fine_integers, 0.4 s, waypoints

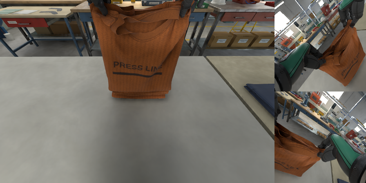R 511 -110 367, 33 7 -94, 94 -3 33, 3, tips 11 35 124, 22 51 126, 4 54 128, -13 46 121, -28 49 110. L 517 85 368, 28 -17 -95, -83 46 -32, 0, tips 23 -37 124, 22 -53 127, 4 -49 125, -11 -43 119, -28 -49 109. Base. Head 0 36. Camera 177 0 421, 67 0 -74, 0 -100 0
51090,-10964,36696,20853,20520,4368,265,1074,3471,12378,2208,5066,12578,422,5404,12792,-1271,4597,12097,-2796,4897,10950,51736,8485,36796,-14951,25471,-4287,0,2257,-3676,12426,2180,-5349,12660,427,-4909,12496,-1134,-4291,11882,-2802,-4877,10934,0,0,0,0,6201

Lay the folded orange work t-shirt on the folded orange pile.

62107,-10923,25885,20771,20619,4384,0,2112,7950,9804,1811,2270,11035,517,3560,11758,-1150,4177,11876,-2789,4977,10949,62765,8309,25967,-15049,25401,-4273,0,2218,-8028,9826,1772,-2322,11085,509,-3747,11816,-1139,-4314,11851,-2797,-4873,10934,3,-3,0,-17,6201
